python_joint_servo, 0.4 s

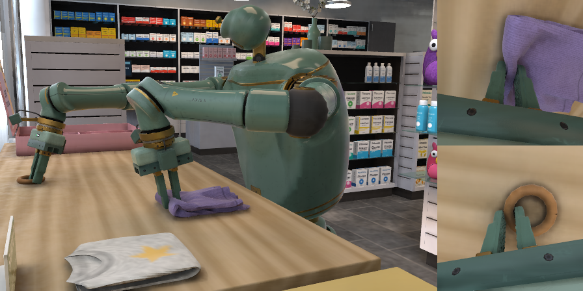R joints 108 -11 -87 11 109 -84 29, 778 -49 15, 31 11 -95, 31 -95 -1, 15. L joints 104 53 -83 96 140 -127 -1, 537 302 19, -19 0 -98, -98 0 19, 14. Torso joints 146. Base. Camera 816 1125 267, -42 -90 -15, -91 42 1
right.servo_j([1.879, -0.195, -1.514, 0.192, 1.907, -1.458, 0.502])
right.gripper.move(0.015)
left.servo_j([1.816, 0.930, -1.447, 1.675, 2.446, -2.218, -0.026])
left.gripper.move(0.014)
torso.move(0.146)
base.move(0.000, 0.000, 0.000)

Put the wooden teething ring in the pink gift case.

right.servo_j([1.880, -0.195, -1.514, 0.194, 1.907, -1.458, 0.503])
right.gripper.move(0.000)
left.servo_j([1.820, 0.942, -1.449, 1.696, 2.452, -2.217, -0.017])
left.gripper.move(0.007)
